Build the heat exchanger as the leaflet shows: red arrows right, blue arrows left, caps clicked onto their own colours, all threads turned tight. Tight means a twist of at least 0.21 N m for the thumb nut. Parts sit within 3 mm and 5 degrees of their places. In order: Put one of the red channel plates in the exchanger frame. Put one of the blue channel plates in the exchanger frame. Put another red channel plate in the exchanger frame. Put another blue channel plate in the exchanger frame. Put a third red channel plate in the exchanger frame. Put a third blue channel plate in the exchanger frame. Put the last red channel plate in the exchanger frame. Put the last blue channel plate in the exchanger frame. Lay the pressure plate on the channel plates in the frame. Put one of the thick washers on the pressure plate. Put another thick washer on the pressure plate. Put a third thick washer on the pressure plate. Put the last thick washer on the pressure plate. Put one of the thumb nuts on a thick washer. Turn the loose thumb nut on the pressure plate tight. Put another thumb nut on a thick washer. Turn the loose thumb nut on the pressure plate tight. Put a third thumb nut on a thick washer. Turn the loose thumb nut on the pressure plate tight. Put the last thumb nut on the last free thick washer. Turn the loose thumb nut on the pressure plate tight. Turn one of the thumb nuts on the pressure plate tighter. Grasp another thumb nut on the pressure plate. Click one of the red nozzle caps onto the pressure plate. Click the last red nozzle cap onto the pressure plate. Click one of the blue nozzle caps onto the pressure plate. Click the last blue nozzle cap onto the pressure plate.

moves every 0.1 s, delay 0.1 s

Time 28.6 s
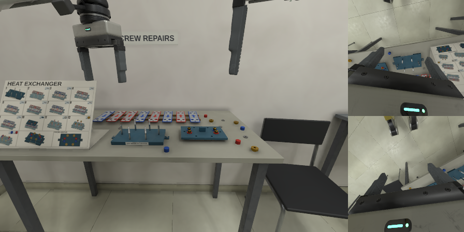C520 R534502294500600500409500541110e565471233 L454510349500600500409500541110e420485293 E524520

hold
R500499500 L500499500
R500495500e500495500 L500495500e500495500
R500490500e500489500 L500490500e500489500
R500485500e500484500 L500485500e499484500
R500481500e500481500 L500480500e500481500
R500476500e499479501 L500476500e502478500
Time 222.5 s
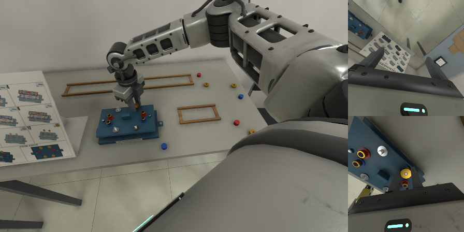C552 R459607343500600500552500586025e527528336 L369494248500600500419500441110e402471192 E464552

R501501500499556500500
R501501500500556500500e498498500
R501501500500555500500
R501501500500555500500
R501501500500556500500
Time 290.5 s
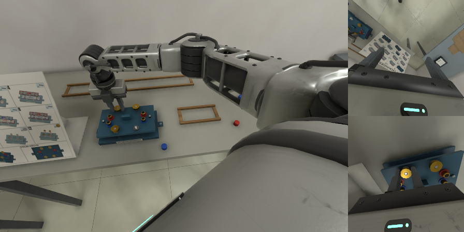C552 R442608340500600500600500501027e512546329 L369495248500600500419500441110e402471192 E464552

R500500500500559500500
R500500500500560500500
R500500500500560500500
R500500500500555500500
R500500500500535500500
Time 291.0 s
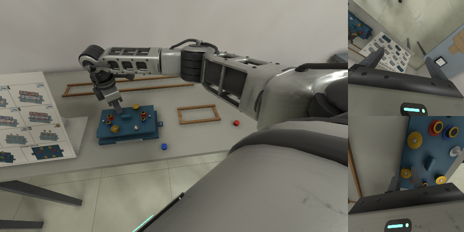C552 R442608340500600500547500412027e512549328 L369495248500600500419500441110e402471192 E464552

hold
R500500500500502500500
hold
R500500500500496500510
R500500500500476500500
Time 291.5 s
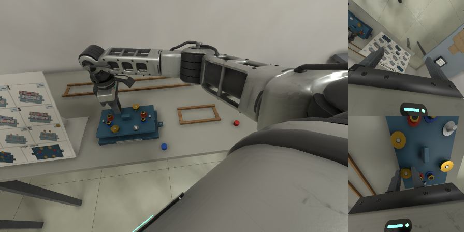C552 R441608340500600500518500402027e512550327 L369495248500600500419500441110e402471192 E464552

R500500500500454500500
R500500500500443500500
R500500500500441500500
R500500501500441500500
R500500500500441500500
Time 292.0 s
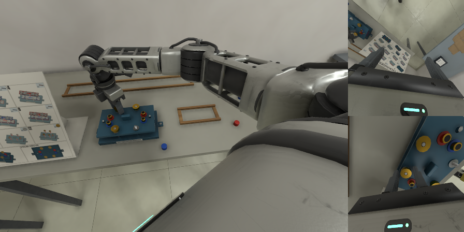C552 R441608340500600500582500442037e512548328 L369495248500600500419500441110e401471192 E464552

R500500500500440500500
R500500500500440500500
R500500500500441500500
R500500500500441500500
R500500500500441500500
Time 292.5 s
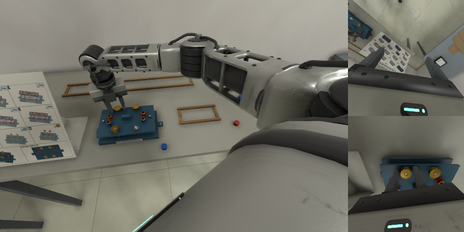C552 R441608341500600500589500546037e512545329 L369495248500600500419500441110e401471192 E464552

R500500500500441500500
R500499500500440500500
R500500500500440500500
R500500500500441500500
R500500500500441500500
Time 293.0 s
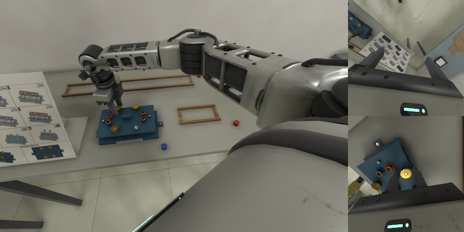C552 R442608340500600500499500600037e512543329 L369495248500600500419500441110e402471192 E464552

R500500500500441500500
R500500500500441500500
R500500500500440500500
R500500500500440500500
R500500500500441500500
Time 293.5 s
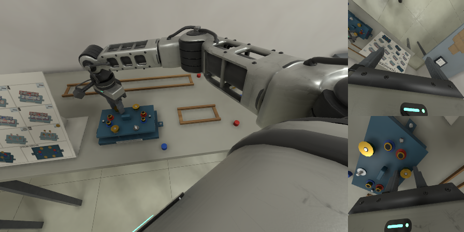C552 R441608340500600500411500545037e512541330 L369495248500600500419500441110e402471192 E464552

R500500500500441500500
R500500500500441500500
R500500500500449500463
R500500500500489500500
R500500500500533500500
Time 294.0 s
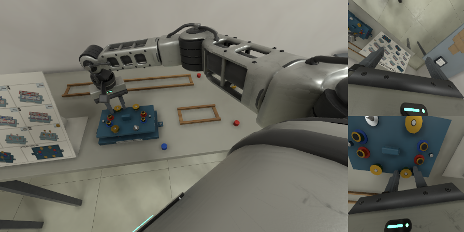C552 R442608340500600500416500445026e512540330 L369495248500600500419500441110e402471192 E464552

R500500500500555500500
R500500500499559500500
R500500500499559500500
R500500500500560500500
R500500500500560500500
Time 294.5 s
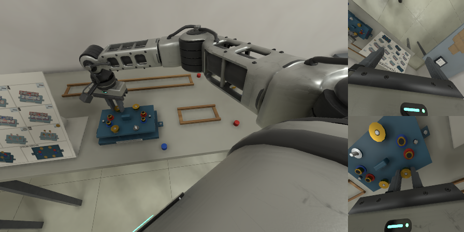C552 R442608340500600500404500528025e512541330 L369495248500600500419500441110e402471192 E464552

R500500500500559500500
R500500500500559500500
R500500500500560500500
R500500500500560500500
R500500500500559500500
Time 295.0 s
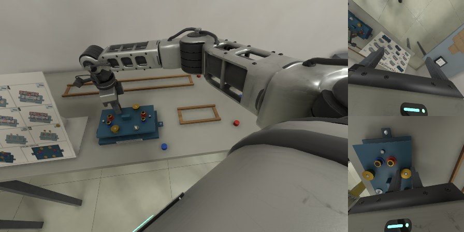C552 R442608340500600500481500598025e512543329 L369495248500600500419500441110e402471192 E464552

R500500500500559500500
R500500500500559500500
R500500500500560500500
R500500500500560500500
R500500500500559500500
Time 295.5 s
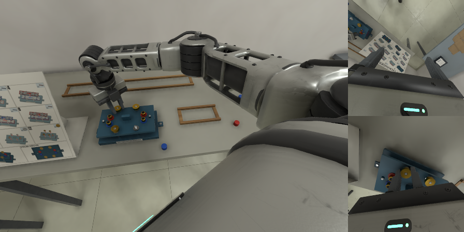C552 R442609340500600500578500562025e512544329 L369495248500600500419500441110e402471192 E464552

R500500500500559500500
R500500500500560500500
R500500500500560500500
R500500500500559500500
R500500500500559500500
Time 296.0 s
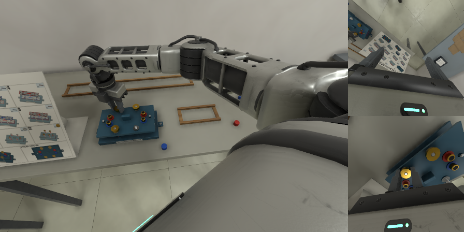C552 R442609340500600500591500459025e512547328 L369495248500600500419500441110e402471192 E464552

R500500500500559500500
R500500500500556500500
R500500500500535500500
R500500500500513500500
hold
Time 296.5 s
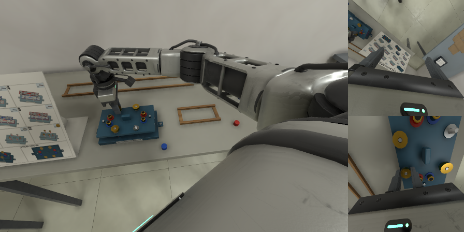C552 R442609340500600500520500402025e512549327 L369495248500600500419500441110e402471192 E464552

hold
R500500500500476500512
R500500500500451500500
R500500501500441500500
R500500501500441500500
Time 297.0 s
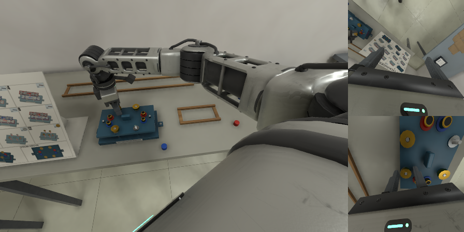C552 R442609340500600500550500413037e512548328 L369495248500600500419500441110e402471192 E464552

R500500500500441500500
R500500500500441500500
R500499500500441501500
R500500500500440501500
R500500500500440500500
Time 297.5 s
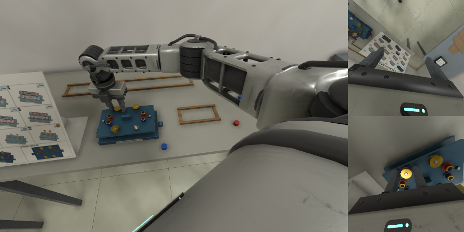C552 R441609341500600500600500504037e512546329 L369495248500600500419500441110e402471192 E464552

R500500500500441500500
R500500500500441500500
R500500500500441500500
R500500500500441500500
R500500500500440500500
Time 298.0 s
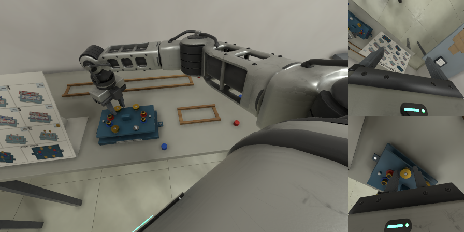C552 R442609341500600500542500591037e512544329 L369495248500600500419500441110e401471192 E464552

R500500500500440500500
R500500500500441500500
R500500500500441500500
R500500500500441500500
R500500500500441500500
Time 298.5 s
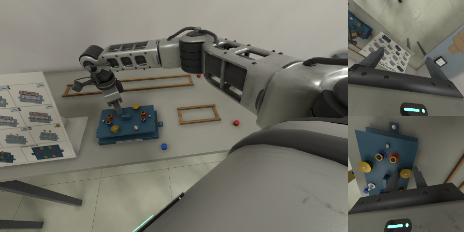C552 R442609341500600500439500579037e512542329 L369495248500600500419500441110e402471192 E464552

R500500500500441500500
R500500500500440500500
R500500500500440500500
R500500500500441500500
R500500500500449500463
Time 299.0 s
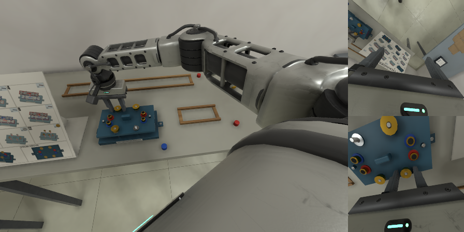C552 R442609341500600500402500481037e512541330 L369495248500600500419500441110e402471192 E464552

R500500500500488500500
R500500500500531500500
R500500500500553500500
R500500500500557500500
R500500500500557500500
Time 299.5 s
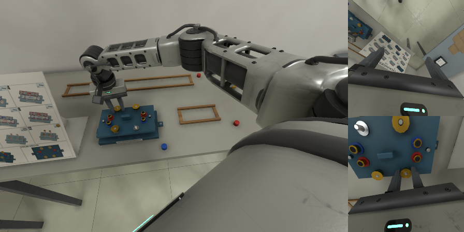C552 R442609340500600500402500482027e512541330 L369495248500600500419500441110e402471192 E464552

R500500500500557500500
R500500500500557500500
R500500500499557500500
R500500500500557500500
R500500500500558500500
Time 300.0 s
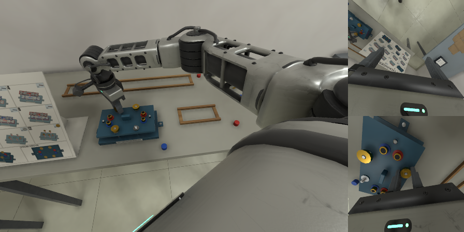C552 R442609341500600500435500576025e512542329 L369495248500600500419500441110e401471192 E464552

R499500500500558500500
R499500500500557500500
R499500500500558500500
R499500500500558500500
R500500500500558500500
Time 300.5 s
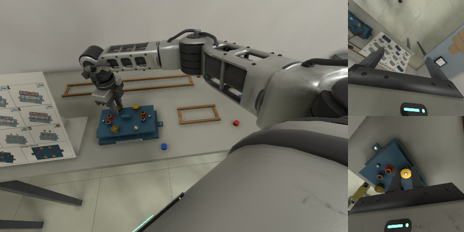C552 R442609340500600500534500594025e512543329 L369495248500600500419500441110e401471192 E464552

R501500500500558500500
R500500500500558500500
R500500500500558500500
R500500500500558500500
R500500500500558500500e500508498
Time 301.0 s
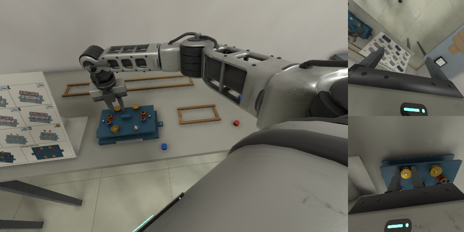C552 R442609341500600500598500517028e512545329 L369495248500600500419500441110e402471192 E464552

R500500500500558500500
R500501500500554500500
R500501500500535500500
hold
hold
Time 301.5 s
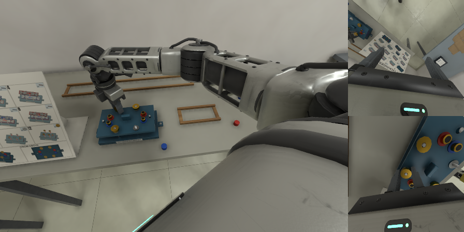C552 R442609340500600500573500432027e512548328 L369495248500600500419500441110e402471192 E464552

hold
R500500500500516500500
R500500500500529500500
R500500500500522500500
hold
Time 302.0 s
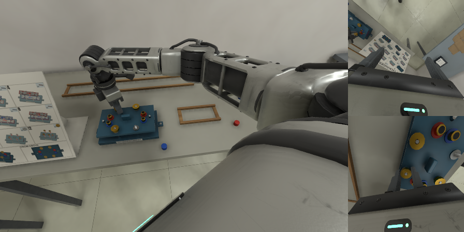C552 R442609340500600500556500417027e513549328 L369495248500600500419500441110e402471192 E464552

R500500500500501500500
hold
R500500500500502500500
R500500500500515500500
R500500500500527500500
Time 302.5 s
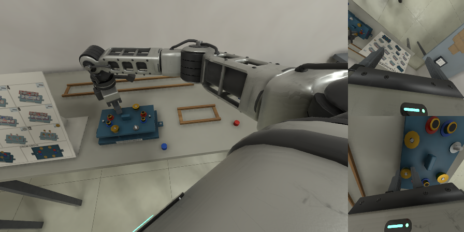C552 R442609340500600500549500413025e512549328 L369495248500600500419500441110e402471192 E464552

R500500500500522500500
hold
hold
R500501500500501500500
R500501500500501500510
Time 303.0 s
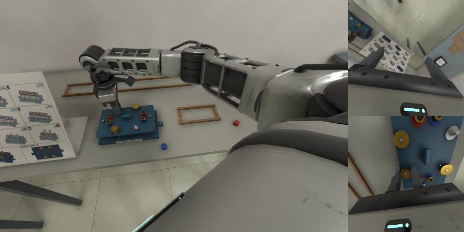C552 R441609340500600500525500403026e512549327 L369495248500600500419500441110e402471192 E464552

hold
hold
hold
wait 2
R500499500500477500500
R500499500500454500500
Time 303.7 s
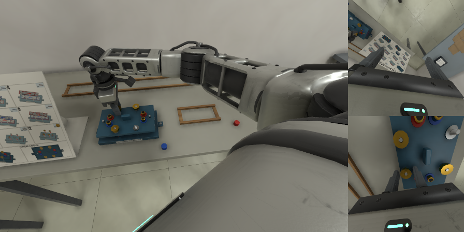C552 R441609340500600500525500403036e512550327 L369495248500600500419500441110e402471192 E464552

R500500501500444500500
R500500501500443500500
R500500500500443500500
R500500500500444500500
R500500500500444500500
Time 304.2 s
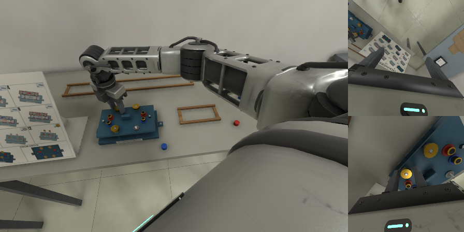C552 R441609341500600500593500464036e512547328 L369495248500600500419500441110e402471192 E464552

R500500500500443500500
R500500500500443500500
R500500500500450500463
R500500500500487500500
R500500500500526500500
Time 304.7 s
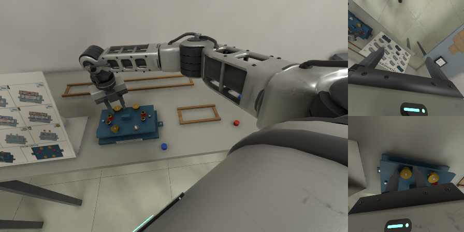C552 R441609341500600500580500560036e512545329 L369495248500600500419500441110e402471192 E464552

R500500500500546500500
R500500500500550500500
R500500500500550500500
R500500500500550500500
R500500500500550500500
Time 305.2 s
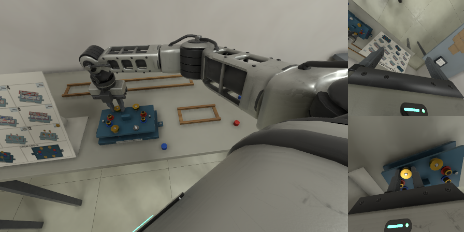C552 R442609341500600500600500494028e512546328 L369495248500600500419500441110e402471192 E464552

R500500500500547500500
R500500500500530500500
R500500500500512500500
hold
hold
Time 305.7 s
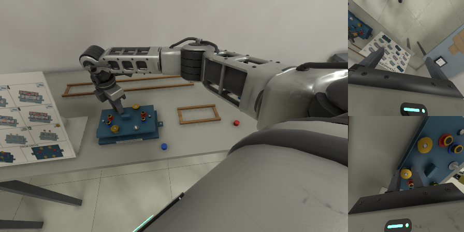C552 R442609340500600500577500436027e512548328 L369495248500600500419500441110e402471192 E464552

R500500500500477500510
R500500500500454500500
R500500500500445500500
R500501500500444500500
R500500500500444500500
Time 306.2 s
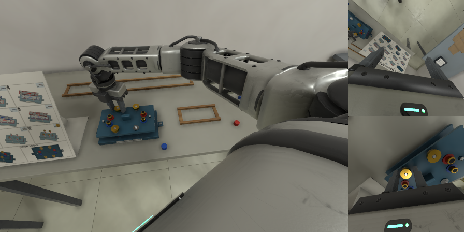C552 R442609340500600500599500484037e512547328 L369495248500600500419500441110e402471192 E464552

R500500500501444500500
R500500500500444500500
R500500500500451500463
R499500500500487500500
R499500500500526500500
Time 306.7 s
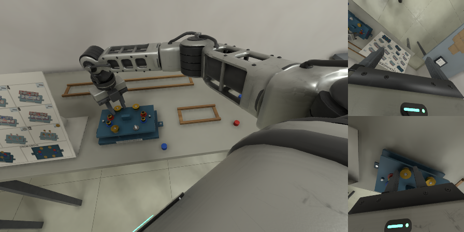C552 R442609341500600500567500574037e512544329 L369495248500600500419500441110e402471192 E464552

R500500500500545500500
R500500500500549500500
R500500500500549500500
R500500500500550500500
R500500499500550500500
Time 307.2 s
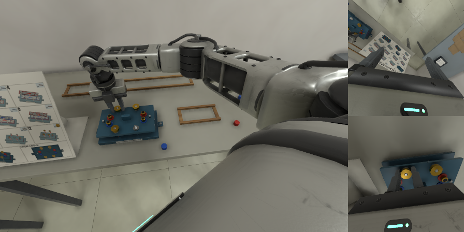C552 R441609341500600500599500514028e512546328 L369495248500600500419500441110e402471192 E464552

R500500500500547500500
R500500500500530500500
hold
hold
hold
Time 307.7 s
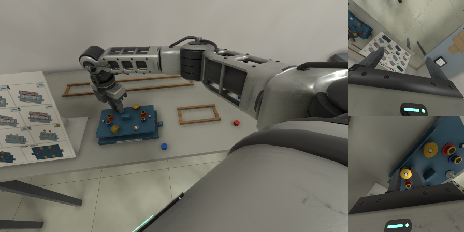C552 R442609340500600500589500454026e512547328 L369495248500600500419500441110e402471192 E464552

R500500500500478500511
R500500500500455500500
R500500500500445500500
R500500501500444500500
R500500501500444500500
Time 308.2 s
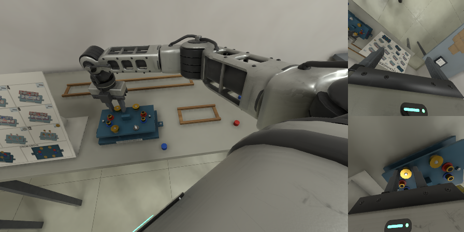C552 R442609340500600500600500504037e512546328 L369495248500600500419500441110e402471192 E464552

R500500500500444500500
R500500499500444500500
R500500500500452500463
R500500500500490500500
R500500500500531500500
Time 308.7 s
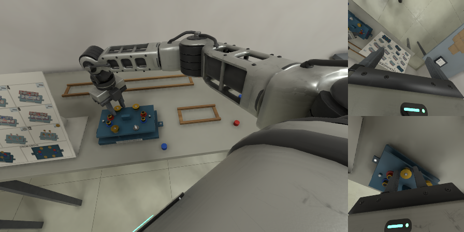C552 R442609340500600500551500586027e512544329 L369495248500600500419500441110e402471192 E464552

R500500500500552500500
R500500500500557500500
R500500500500557500500
R500500500500556500500
R500500500500557500500
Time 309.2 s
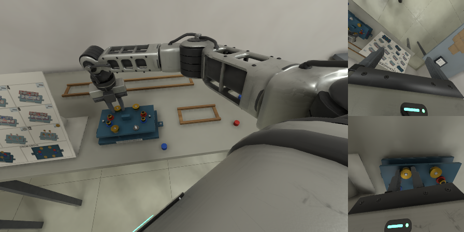C552 R442609341500600500597500523027e512545329 L369495248500600500419500441110e402471192 E464552

R500501500500553500500
R500501500500534500500
hold
hold
hold
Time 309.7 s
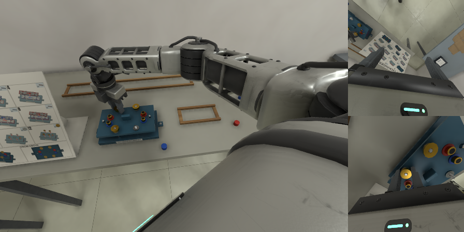C552 R442609340500600500589500454026e512547328 L369495248500600500419500441110e402471192 E464552

R500500500500478500511
R500500500500455500500
R500500500500446500500
R500500501501445500500
R500500500500444500500
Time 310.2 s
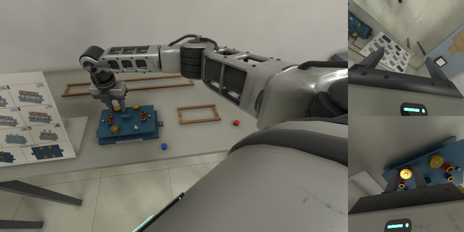C552 R442609340500600500600500504037e512546328 L369495248500600500419500441110e402471192 E464552

R500500500500444500500
R500500500500444500500
R500500500500452500463
R500500500500490500500
R500500500500531500500
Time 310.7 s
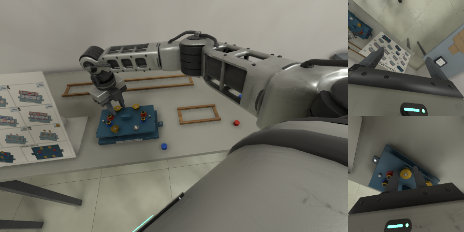C552 R442609340500600500551500586027e512544329 L369495248500600500419500441110e402471192 E464552

R500500500500552500500
R500500500500556500500
R500500500500557500500
R500500500500557500500
R500500500500557500500
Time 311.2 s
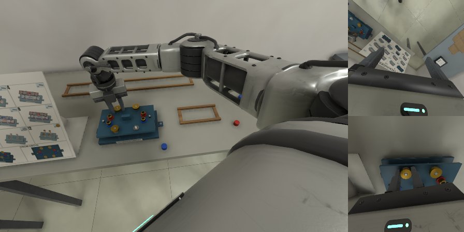C552 R442609340500600500597500523027e512545329 L369495248500600500419500441110e402471192 E464552

R500500500500553500500
R500500500500533500500
R500500500500513500500
hold
hold
